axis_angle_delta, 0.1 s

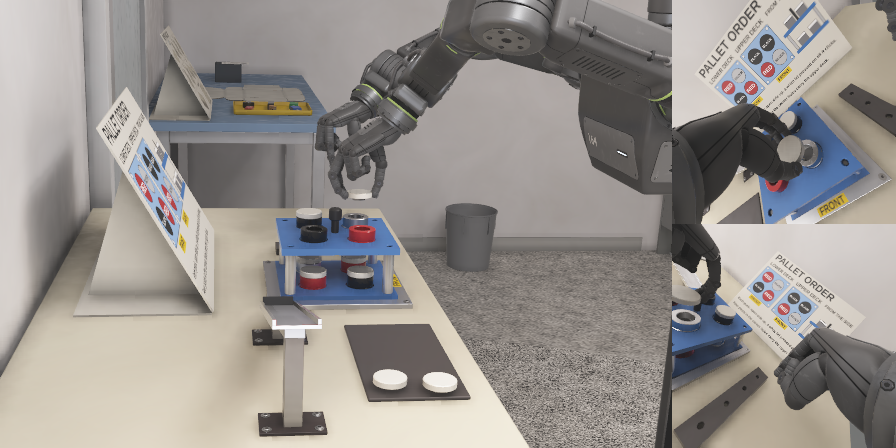R 522 -228 151, 15 24 -96, 93 30 22, 0, tips 17 37 67, 15 41 104, 5 37 62, -8 34 55, -19 33 51. L 502 -44 145, -1 1 -100, -100 0 1, 34, tips 13 -15 105, 20 -62 105, 5 -62 105, -8 -35 48, -18 -34 44. Camera 706 1355 476, -12 -96 -26, -99 11 3

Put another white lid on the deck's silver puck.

right position: 0.0 0.1 0.0; thumb: 0.0 0.0 0.0; index: -0.1 0.0 0.0; middle: 0.0 0.0 0.0; ring: 0.0 0.0 0.0; little: 0.0 0.0 0.0
left position: 0.2 -0.7 -1.5; rotation: -0.82 -0.52 -0.24 0.6; gripper: 1.9; thumb: 0.1 -1.4 -0.3; index: -0.1 0.7 -0.1; middle: 0.0 0.7 -0.2; ring: 0.0 0.0 0.0; little: 0.0 0.0 0.0
